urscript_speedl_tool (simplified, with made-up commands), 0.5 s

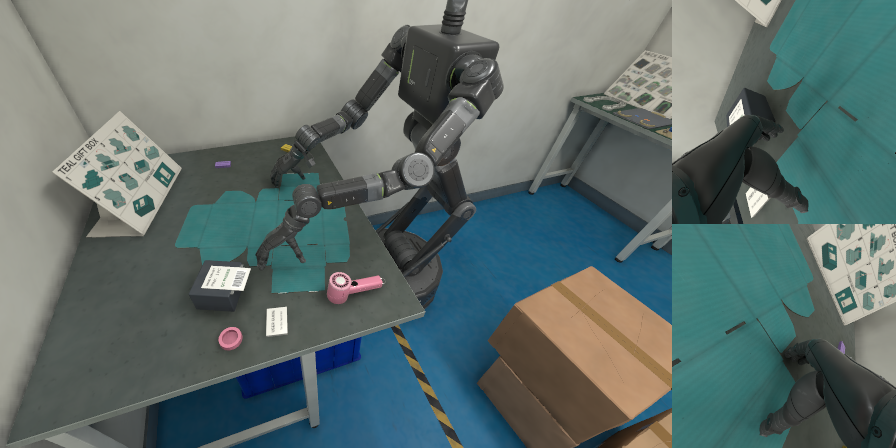R -181 749 1063, 4 96 29, -95 13 -28, 96, tips 15 -12 123, 20 105 124, 4 106 125, -13 107 121, -28 104 102. L -146 715 602, 13 96 -26, 99 -13 -1, 96, tips 15 12 123, 21 -106 124, 4 -106 125, -13 -107 122, -28 -104 102. Base. Camera 1569, 1 68 73, 100 -2 0

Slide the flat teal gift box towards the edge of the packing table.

right: speedl(in_tool([-0.001, 0.000, 0.001, 0.00, 0.00, 0.00]), a=5)
right: rq_move(0)
right: set_thumb([0.000, 0.000, 0.000])
right: set_index([0.002, 0.002, 0.000])
right: set_middle([0.000, 0.000, 0.000])
right: set_ring([0.000, 0.000, 0.000])
right: set_little([0.000, 0.000, 0.000])
left: speedl(in_tool([0.012, -0.006, 0.052, 0.00, 0.00, 0.00]), a=5)
left: rq_move(0)
left: set_thumb([0.000, 0.000, 0.000])
left: set_index([0.000, 0.000, 0.000])
left: set_middle([0.000, 0.000, 0.000])
left: set_ring([0.000, 0.000, 0.000])
left: set_little([0.000, 0.000, 0.000])
set_base([0.000, 0.000, 0.000])
